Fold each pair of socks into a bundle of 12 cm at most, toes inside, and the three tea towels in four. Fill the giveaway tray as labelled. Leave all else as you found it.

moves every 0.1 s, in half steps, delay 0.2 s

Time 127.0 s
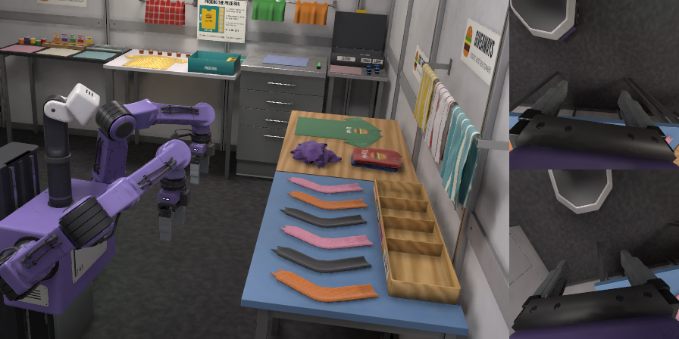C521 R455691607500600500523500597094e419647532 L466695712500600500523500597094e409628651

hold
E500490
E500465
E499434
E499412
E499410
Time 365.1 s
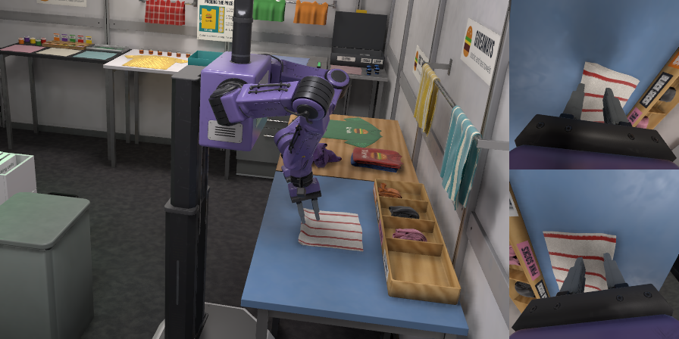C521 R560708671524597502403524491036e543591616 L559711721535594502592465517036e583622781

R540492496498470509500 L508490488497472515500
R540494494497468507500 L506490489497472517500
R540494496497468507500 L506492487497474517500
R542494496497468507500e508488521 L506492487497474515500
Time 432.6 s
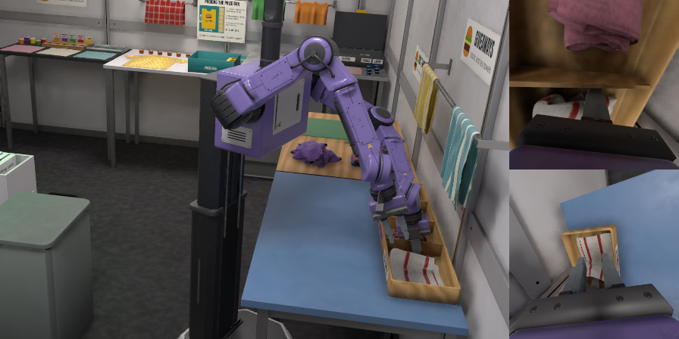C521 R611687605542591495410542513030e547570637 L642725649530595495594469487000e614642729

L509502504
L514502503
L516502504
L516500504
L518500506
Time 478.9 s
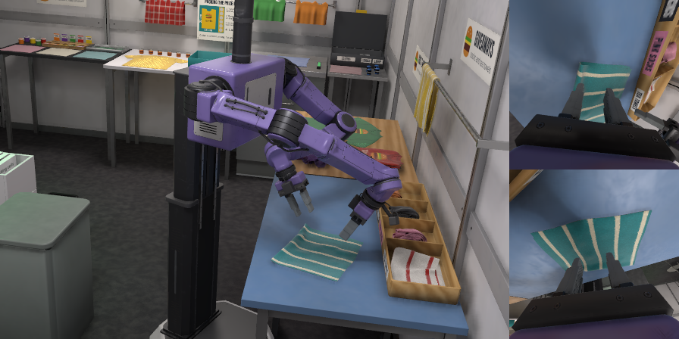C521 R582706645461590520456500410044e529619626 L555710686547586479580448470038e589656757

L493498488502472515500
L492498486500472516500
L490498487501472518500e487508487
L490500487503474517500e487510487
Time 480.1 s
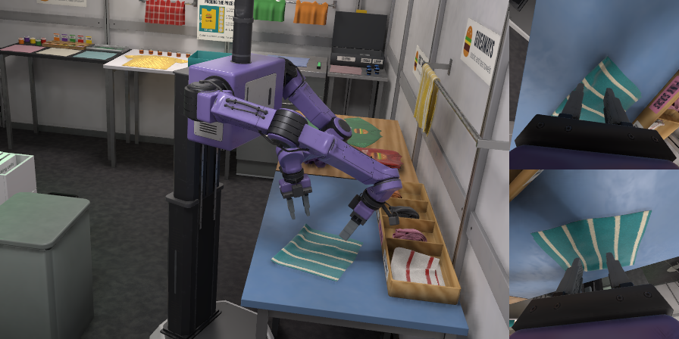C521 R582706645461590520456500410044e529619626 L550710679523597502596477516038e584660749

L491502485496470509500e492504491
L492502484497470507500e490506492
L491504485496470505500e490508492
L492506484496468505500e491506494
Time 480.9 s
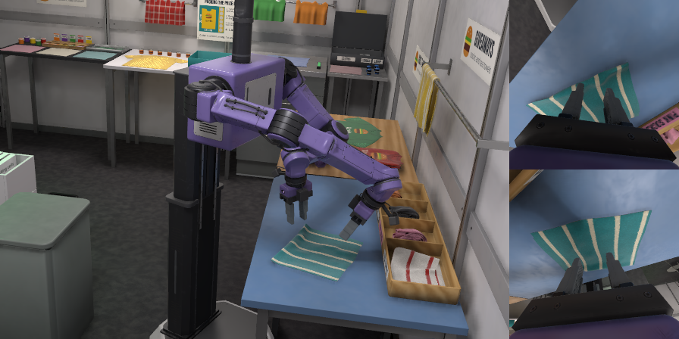C521 R582706645461590520456500410044e529619626 L547712673511599505584489554038e580661745

L492514484496468505500e486512497
L492514484494470506500e487514498
L492514484494470506500e489510497
L492514484496470505500e489510497
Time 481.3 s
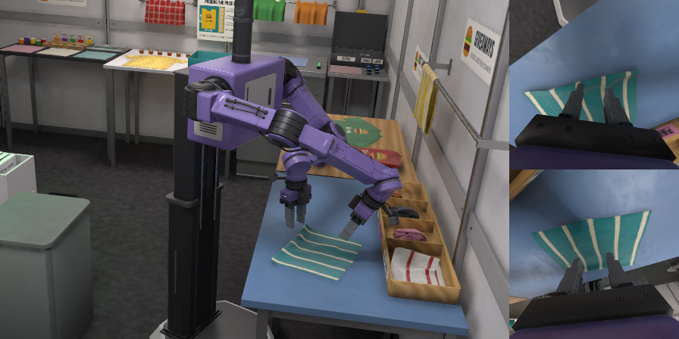C521 R582706645461590520456500410044e529619626 L546714670507600504572492570038e578663744

L492516484496468505500e486510497
L491516482496468505500e486510497
R500500500 L492516484496470505500e487508498
L492514486496474505500e490508499
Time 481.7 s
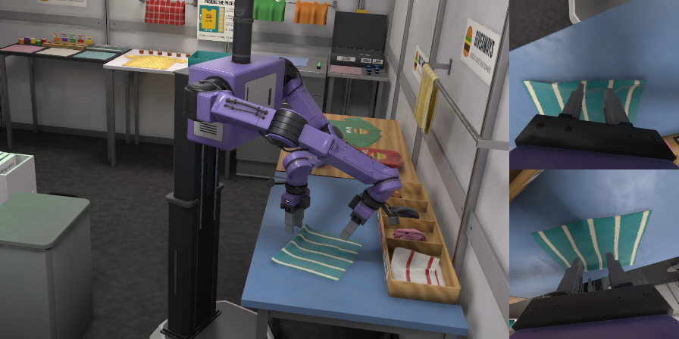C521 R582706645461590520456500410044e529619626 L545717668503600503559496581038e576664743

L494512490497480502500
L496508493497486502500
hold
L499502498
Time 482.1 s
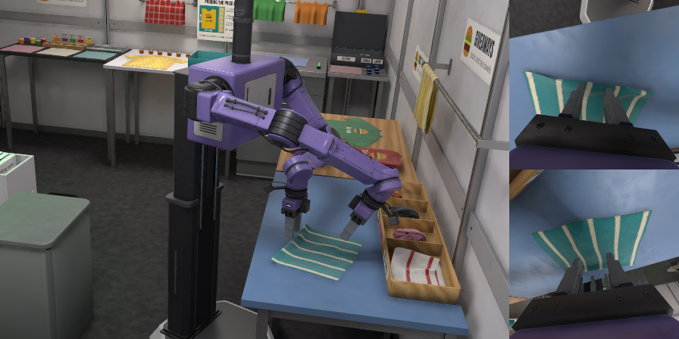C521 R582706645461590520456500410044e529619626 L543719665501600501545499589038e574666743

hold
hold
L499502498
L496506498
L495512496500498500500
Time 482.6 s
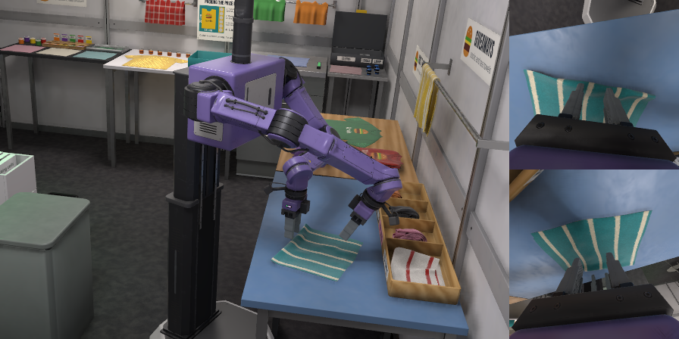C521 R582706645461590520456500410044e529619626 L543720665500600500544500590038e574666743

L492518495
L495520496
L496522498
L500520500500498500500e491510505
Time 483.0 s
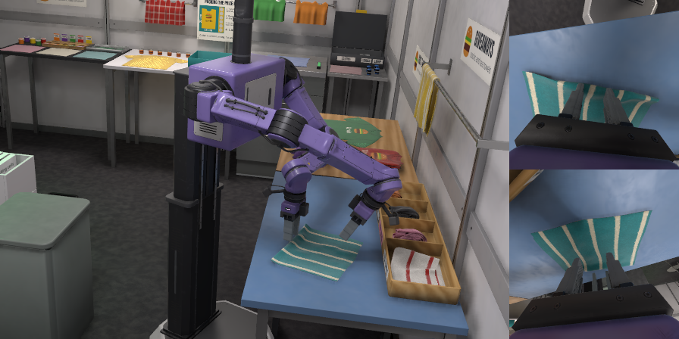C521 R582706645461590520456500410044e529619626 L542722664500600500543500590038e573666742

L498518501e490510506
L501514502
L500510500
hold
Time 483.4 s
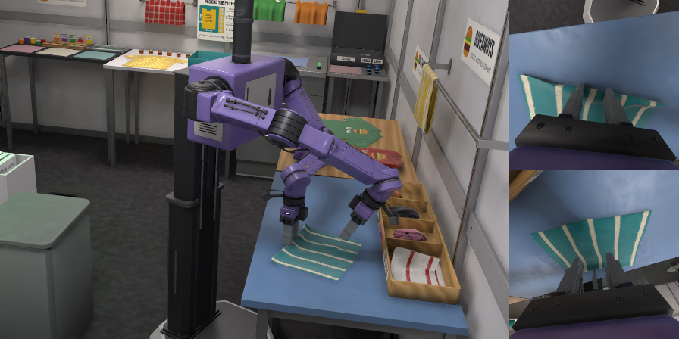C521 R582706645461590520456500410044e529619626 L542725664500600500542500591038e572667742

hold
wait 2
L500502500
L500504500
L500506500
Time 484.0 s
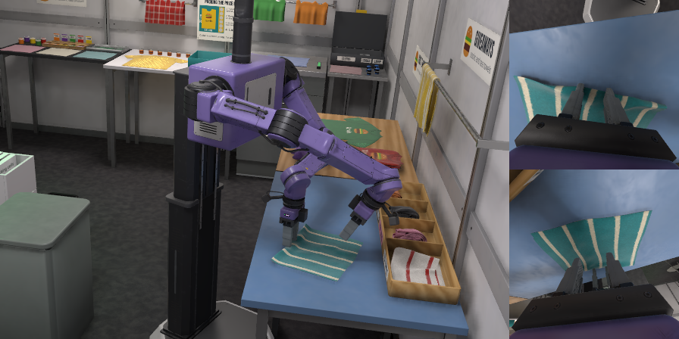C521 R582706645461590520456500410044e529619626 L542726664500600500542500591038e571668742

L500506500
L500508500
L500508500
L498508501
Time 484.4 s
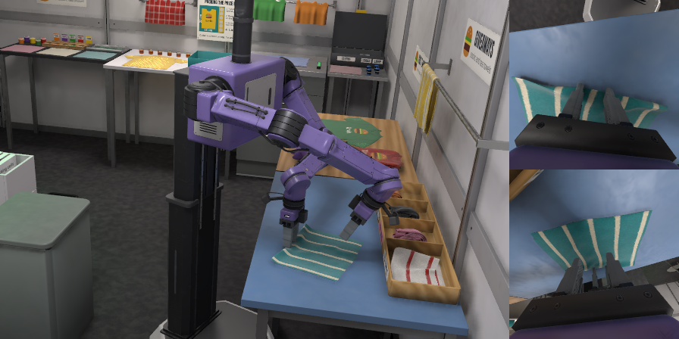C521 R582706645461590520456500410044e529619626 L542727664500600500542500591038e571668742

hold
hold
L499508503501500502492
L499506503
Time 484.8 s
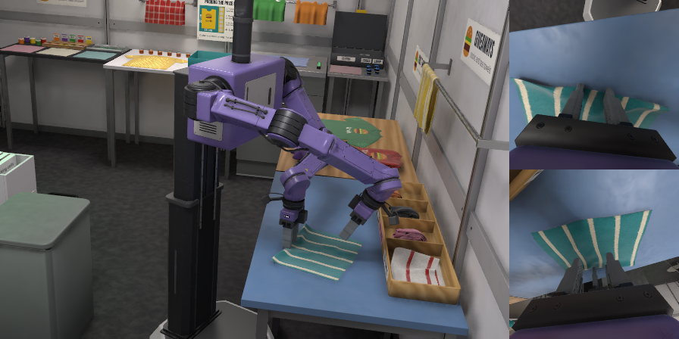C521 R582706645461590519456500410044e529619626 L542728664501600500542500591038e571668742

hold
hold
L500504500500500500493
hold
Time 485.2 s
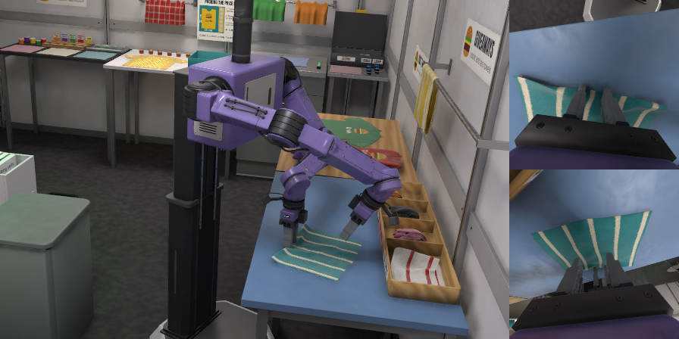C521 R582706645461590520456500410044e529619626 L542728664500600500542500591030e571668743

L500506500501500502494
L501506502501500502500
L501506502501500502493
hold
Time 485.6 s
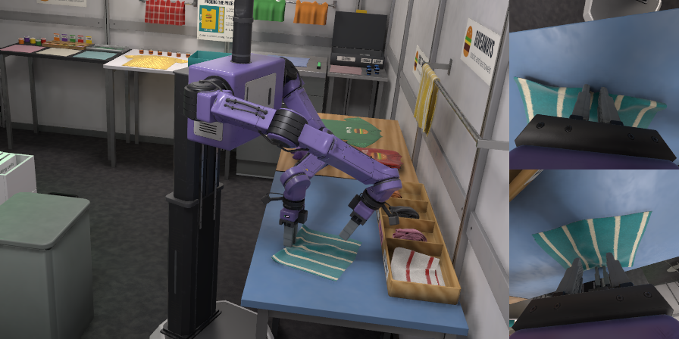C521 R582706645461590520456500410044e529619626 L542728664500600500543500590019e571668742

L501504502500500500494
L501506502500500500494
L500506500500500500495
hold
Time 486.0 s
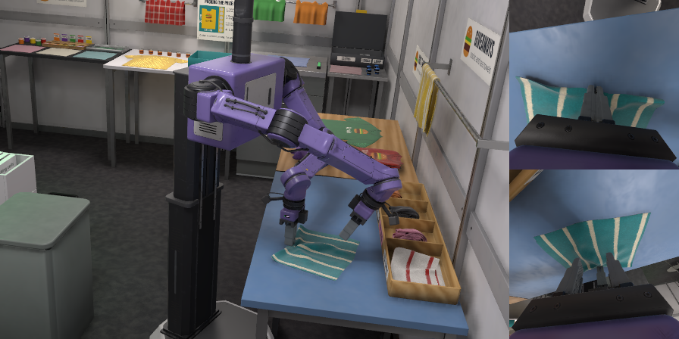C521 R582706645461590520456500410044e529619626 L542728664500600500543500590003e571668743

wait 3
L498504501
hold
hold
L500496500
L500492500
L500486500
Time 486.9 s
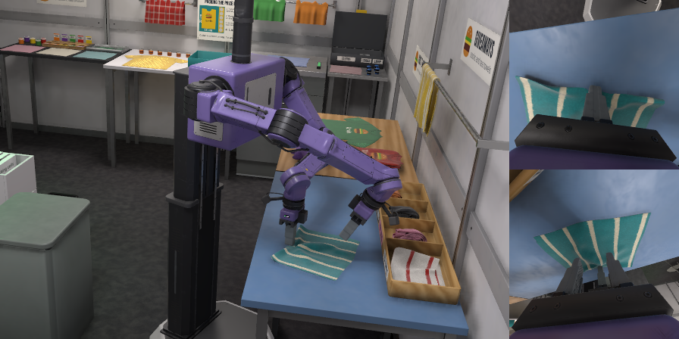C521 R582706645461590520456500410044e529619626 L542728664500600500543500590000e572668743

L503482501501498502500
L503480501
L503482501
L500488500
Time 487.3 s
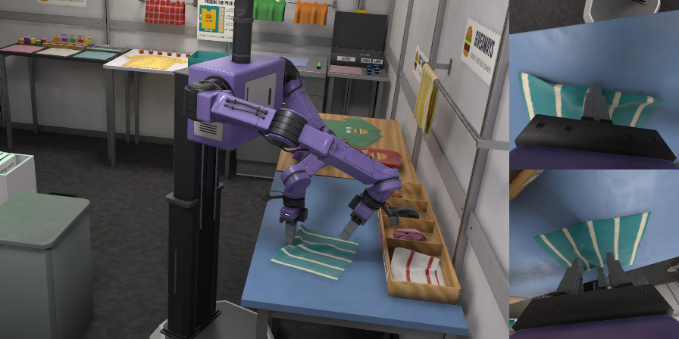C521 R582706645461590520456500410044e529619626 L542725664500600500542500591000e573666742

hold
hold
hold
L502498499500500500540
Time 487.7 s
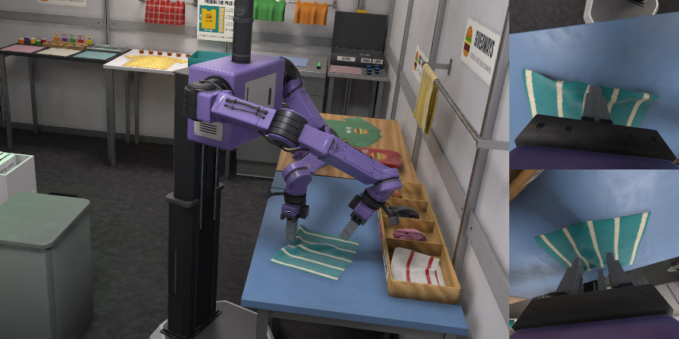C521 R582706645461590520456500410044e529619626 L543723664499600500542500591000e573666742

L502498496500500500540
L506500494501500497533e493502497
L508504493
L507510496
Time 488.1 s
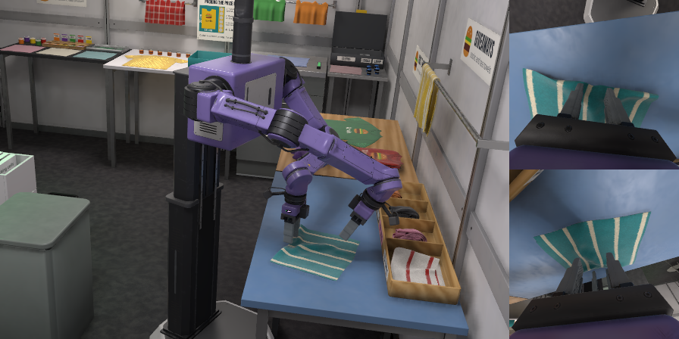C521 R582706645461590520456500410044e529619626 L543723663500600500542500591052e573666742

L503512498
L500514500
L500512500
L500510500
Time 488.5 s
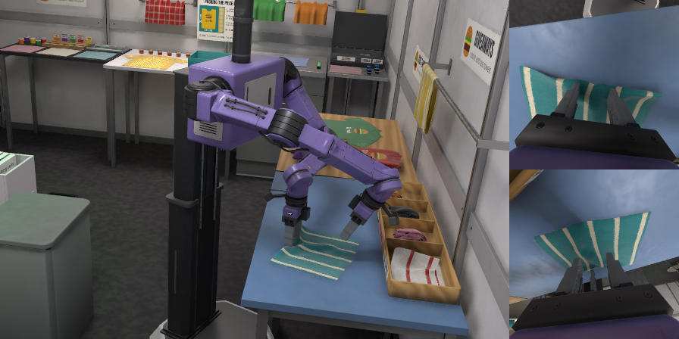C521 R582706645461590520456500410044e529619626 L544725663501600501542499591052e572666741

L500506500
hold
hold
hold
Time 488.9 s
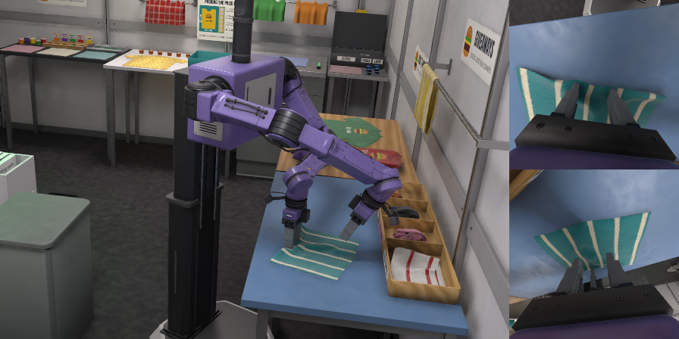C521 R582706645461590520456500410044e529619626 L544726663501600501542499591052e572666741

hold
L500502500
L500504500
L498506501
L498508501
L500508500
L500508500
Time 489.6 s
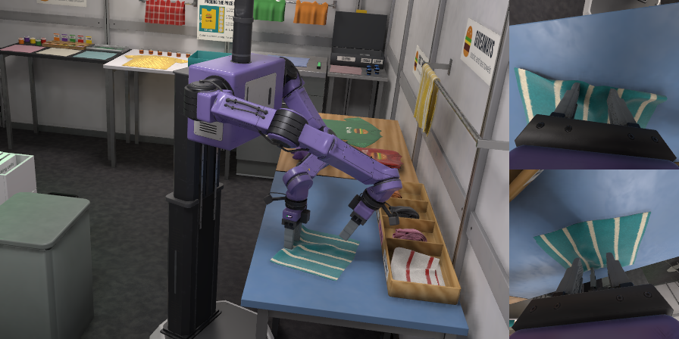C521 R582706645461590520456500410044e529619626 L544727663501600501542499591052e572667741

L500506500
hold
hold
L500506500500500500494
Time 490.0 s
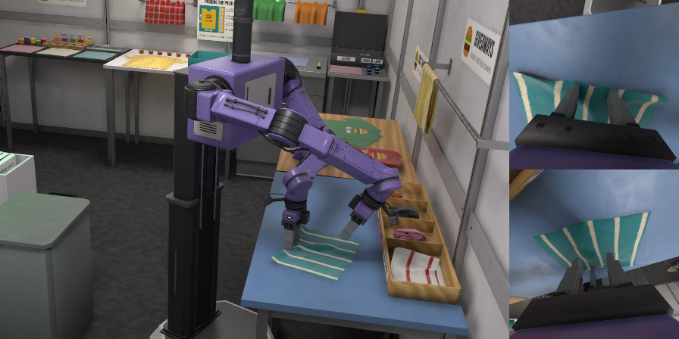C521 R582706645461590520456500410044e529619626 L544728663501600500542500591052e572667741

hold
hold
L500504500
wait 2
L501506502501500502495
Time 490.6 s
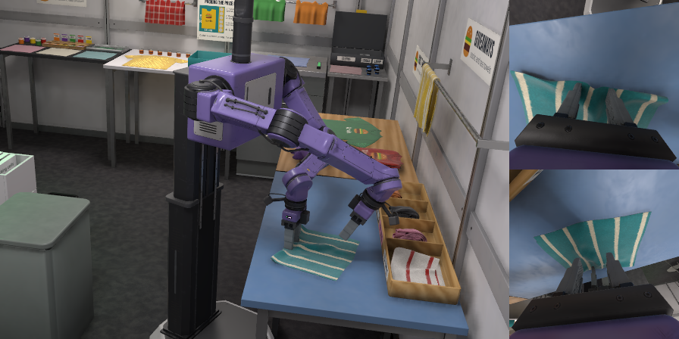C521 R582706645461590520456500410044e529619626 L544728663501600500542500591046e572667742

hold
L501506502500500500494
L501504502
L500504500500500500495
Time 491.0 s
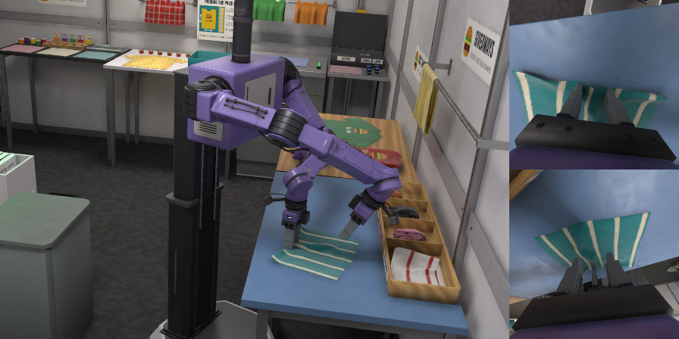C521 R582706645461590520456500410044e529619626 L544728663500600500542500591036e572667742

hold
L500506500500500500495
hold
hold
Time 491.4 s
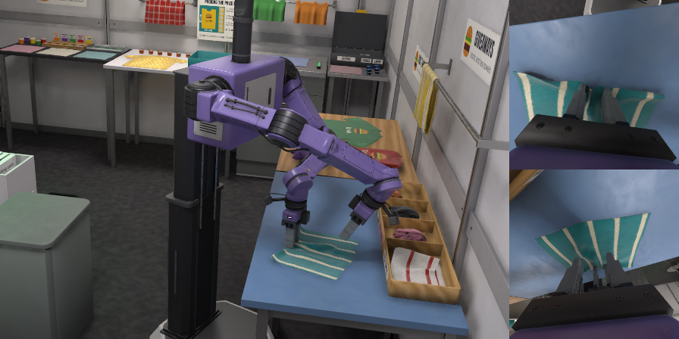C521 R582706645461590520456500410044e529619626 L544728663500600500542500591026e572666742

hold
L501504502500500500495
hold
L500504500500500500494
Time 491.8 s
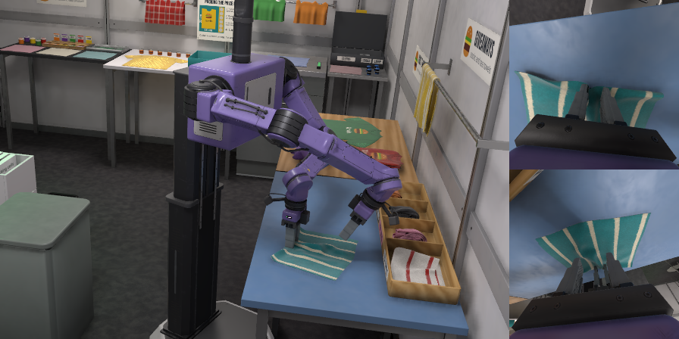C521 R582706645461590520456500410044e529619626 L544728663500600500542500591021e572666742

L500506500
L500506500500500500496
L500504500
L500504500500500500493
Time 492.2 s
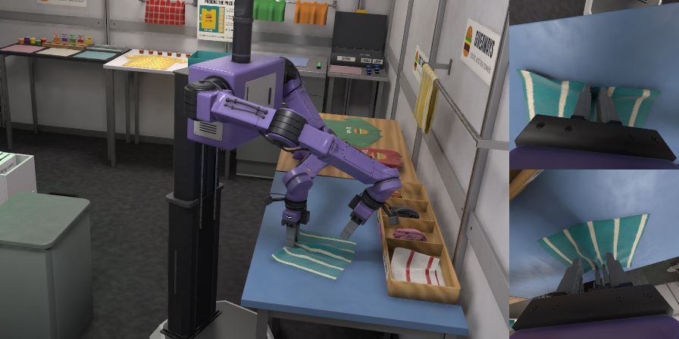C521 R582706645461590520456500410044e529619626 L544728663500600500542500591015e572666741

L500504500500500500493
L501506502500500500494
L501506502500500500494
L501506502
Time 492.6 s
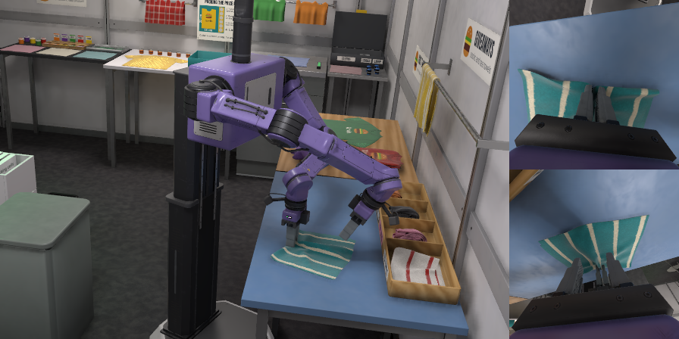C521 R582706645461590520456500410044e529619626 L544727663500600500542500591009e572666741

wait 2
L500496500500500500504
L501492502
L501484502
L499478503
L498470501501498502504e506494499
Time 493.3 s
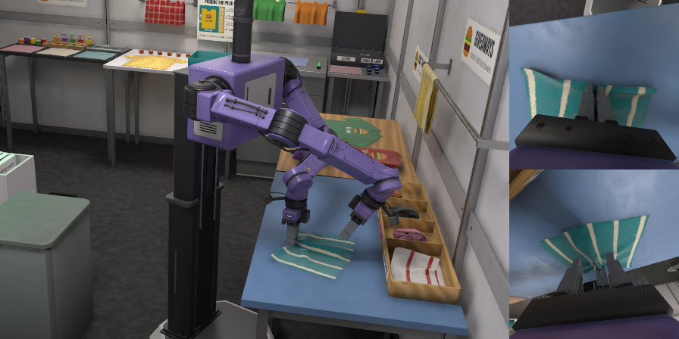C521 R582706645461590520456500410044e529619626 L544726663500600500542500591008e573666741

L500466500502498499504e505492497
L500464500e507490496
L502462499e509488495
L502462499
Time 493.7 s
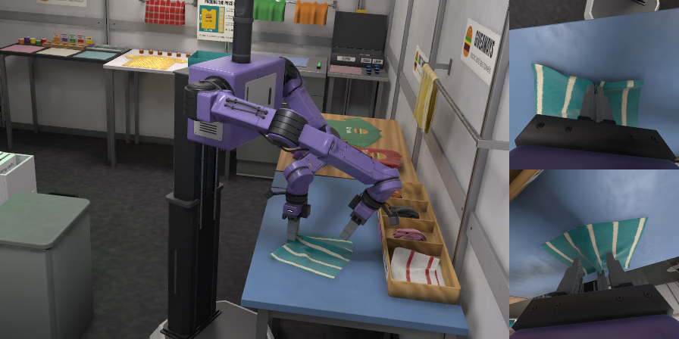C521 R582706645461590520456500410044e529618626 L544721663500600500541500591004e574664741

L502464499
L502464499
L500464500
L502464499e510488497
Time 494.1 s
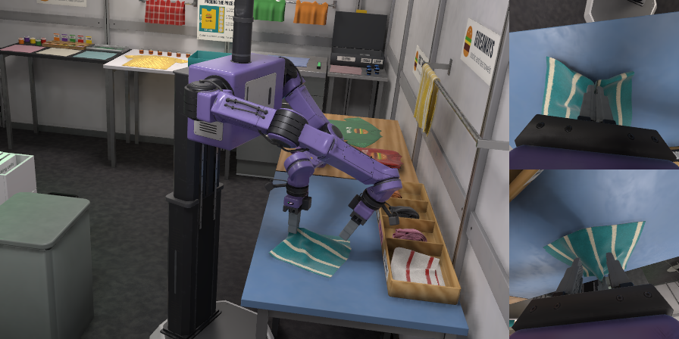C521 R582706645461590520456500410044e529619626 L544715663501600500541499591004e576662740

L502464499e507490496
L504468500
L503470498
L503478498
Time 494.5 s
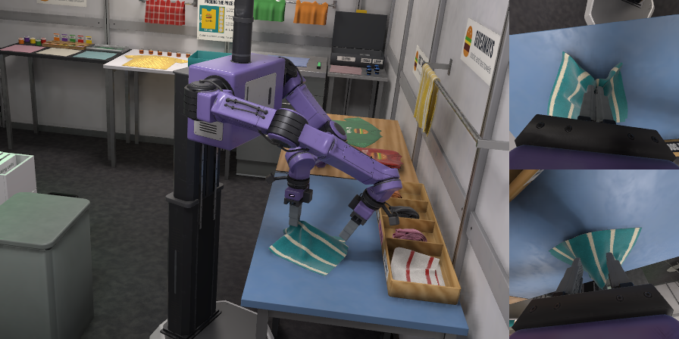C521 R582706645461590520456500410044e529619626 L544708663500600500541499591004e578660739

L502484499
L502490499
hold
hold
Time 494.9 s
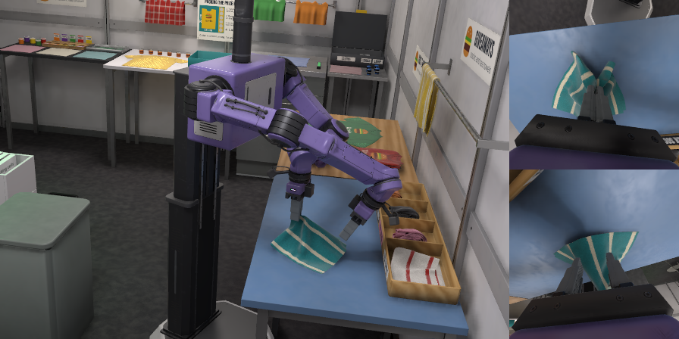C521 R582706645461590520456500410044e529619626 L545704662501600500541499591004e579658738

hold
hold
hold
R499502505500498500510
R495506510500496500500
